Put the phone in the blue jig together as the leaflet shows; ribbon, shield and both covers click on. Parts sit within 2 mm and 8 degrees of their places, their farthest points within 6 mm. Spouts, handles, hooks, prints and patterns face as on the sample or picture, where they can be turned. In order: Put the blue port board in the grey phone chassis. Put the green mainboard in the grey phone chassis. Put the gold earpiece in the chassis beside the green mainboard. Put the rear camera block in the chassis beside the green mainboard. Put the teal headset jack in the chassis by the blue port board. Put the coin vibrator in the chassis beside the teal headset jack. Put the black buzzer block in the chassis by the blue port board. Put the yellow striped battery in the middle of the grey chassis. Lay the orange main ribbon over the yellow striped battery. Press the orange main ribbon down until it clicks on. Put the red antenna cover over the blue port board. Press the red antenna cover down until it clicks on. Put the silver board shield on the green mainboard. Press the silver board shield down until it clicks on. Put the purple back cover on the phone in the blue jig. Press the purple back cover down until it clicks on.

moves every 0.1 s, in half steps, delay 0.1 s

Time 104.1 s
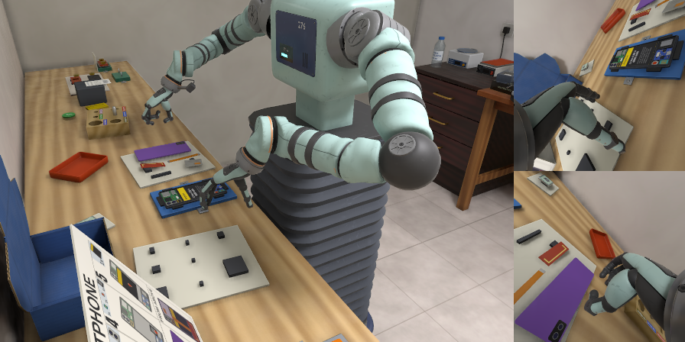C530 R427621543501600500407500464014t514521591i514560592m505537562e472575623 L484628441500600500600500497081t513510603i517413605m503411605e560573389

R576498482502558501500t500498500
R565502486502562501500t500500499i500498500
R555504487502560501500t500500499
R546512489502560501500t501503498i501495498m500500499e621620375
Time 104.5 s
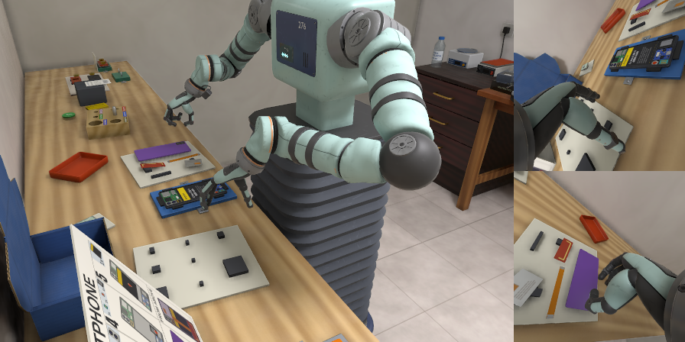C530 R443622539500600499400500504012t514522591i514555592m505537562e479596610 L484628441500600500600500497081t513510603i517413605m503411605e560573389

R538520490500560500500t501502500i500499500m500500501e643598361
R533530492501562498500t500503500i500497499m500500499e632562369
R527536496503562499500t500500501i500502501m500500501e604532386
R517536497503558499500
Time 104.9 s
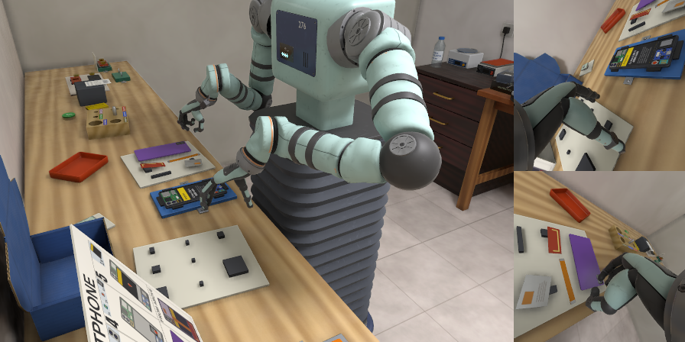C530 R451626537500600499413501548008t515524590i515553591m505537562e506617583 L484628441500600500600500497081t513510603i517413605m503411605e560573389

R509536500502552501500
R504532502502544501500
R502526501500534500500
R502520501500524500500e503500481
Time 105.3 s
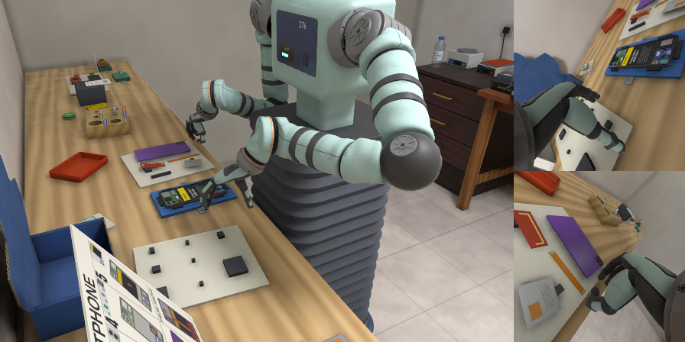C530 R454634537500600500438500579009t514524591i515554592m505537563e517618567 L484628441500600500600500497081t513510603i517413605m503411605e560573389

R502516501500514500500
R501508503500506500500
hold
hold
